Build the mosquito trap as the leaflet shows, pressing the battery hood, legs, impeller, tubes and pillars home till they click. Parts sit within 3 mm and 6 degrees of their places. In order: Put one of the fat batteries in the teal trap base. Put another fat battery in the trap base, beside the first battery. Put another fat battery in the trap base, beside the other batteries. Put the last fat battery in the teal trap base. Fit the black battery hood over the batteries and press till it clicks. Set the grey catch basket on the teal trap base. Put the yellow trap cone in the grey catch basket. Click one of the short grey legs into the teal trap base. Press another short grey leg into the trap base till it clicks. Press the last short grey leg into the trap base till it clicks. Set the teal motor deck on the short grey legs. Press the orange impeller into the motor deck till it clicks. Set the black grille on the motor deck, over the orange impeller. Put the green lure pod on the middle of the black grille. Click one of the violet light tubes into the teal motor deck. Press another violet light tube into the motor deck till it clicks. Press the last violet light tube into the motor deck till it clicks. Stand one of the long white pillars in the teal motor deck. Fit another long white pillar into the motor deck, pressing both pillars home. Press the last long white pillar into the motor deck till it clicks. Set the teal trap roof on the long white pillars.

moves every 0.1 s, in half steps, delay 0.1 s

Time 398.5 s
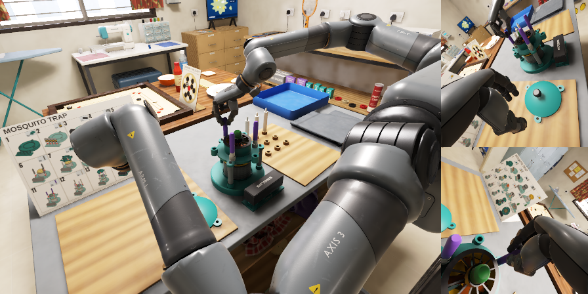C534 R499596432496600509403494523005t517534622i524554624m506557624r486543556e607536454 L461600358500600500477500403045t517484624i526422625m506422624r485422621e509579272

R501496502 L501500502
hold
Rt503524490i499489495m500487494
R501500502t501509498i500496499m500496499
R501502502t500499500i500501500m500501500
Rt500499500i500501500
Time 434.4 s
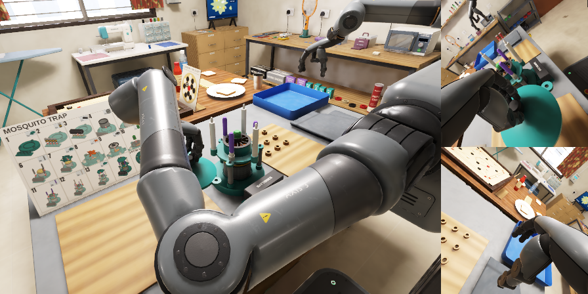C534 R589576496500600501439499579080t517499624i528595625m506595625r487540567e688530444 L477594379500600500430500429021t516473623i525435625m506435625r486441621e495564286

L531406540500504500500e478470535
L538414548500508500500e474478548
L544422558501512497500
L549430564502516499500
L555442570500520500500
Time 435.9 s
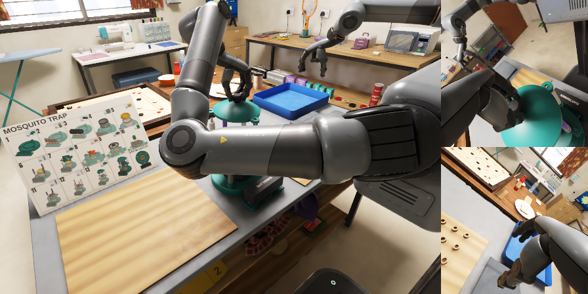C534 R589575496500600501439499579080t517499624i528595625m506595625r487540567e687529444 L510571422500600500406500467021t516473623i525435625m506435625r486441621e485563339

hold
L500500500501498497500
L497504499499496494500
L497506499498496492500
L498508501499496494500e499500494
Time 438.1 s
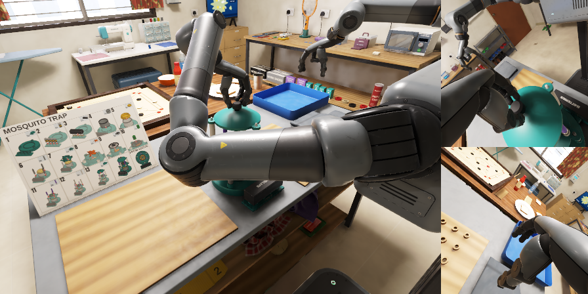C534 R589576496500600501439499579080t517499624i528595625m506595625r487540567e687529444 L510574421505600498407504464029t516477623i526431625m506431625r486437621e485565337

L463456450t501516500i502484499m500484499r498481500
L448466431501500502500t501517500i502483500m500483500r498482501
L440474421502500504500t500518500i502483500m500483500r498479500
L438482417t500512500r499485499e497468424
L438490417499500503500r499491499e502454412
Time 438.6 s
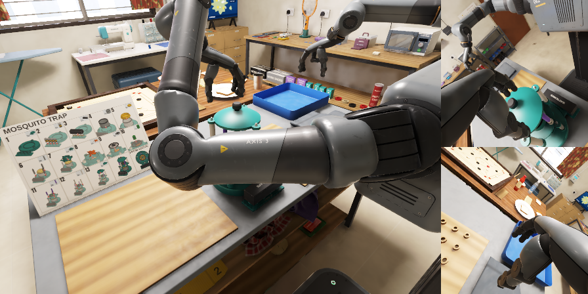C534 R589575496500600501439499579080t517499624i528595625m506595625r487540567e687529444 L498563405502600500407502464084t516504624i528403625m506404625r483406622e483558322

L441500423500500504500
L449508432500500504500
L466522455
L483528477
L493520492
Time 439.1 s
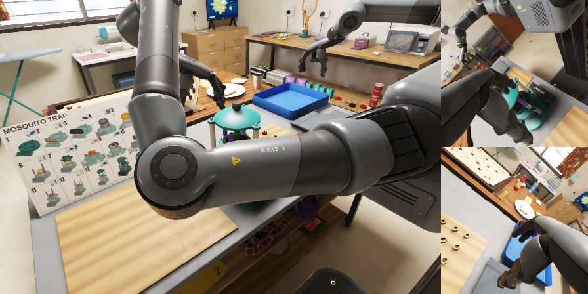C534 R589575496500600501439499579080t517499624i528595625m506595625r487540567e687529444 L486565389500600500407500464090t517507624i528401625m506400625r483400621e485554308

hold
hold
hold
hold
hold
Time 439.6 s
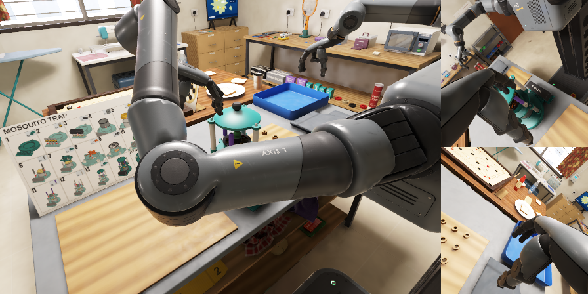C534 R589575496500600501439499579080t517499624i528595625m506595625r487540567e687529444 L485567388500600500407500464090t517507624i528401625m506400625r483400621e485554306

hold
hold
hold
hold
hold
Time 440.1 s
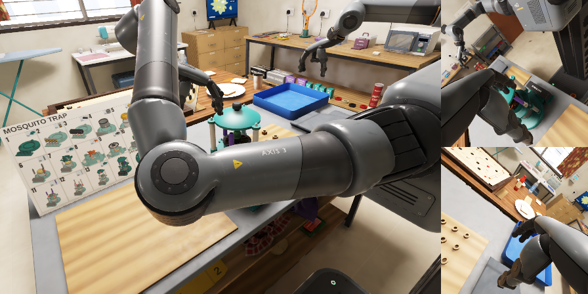C534 R589575496500600501439499579080t517499624i528595625m506595625r487540567e687529444 L485567388500600500407500464090t517507624i528401625m506400625r483400621e485554307

done
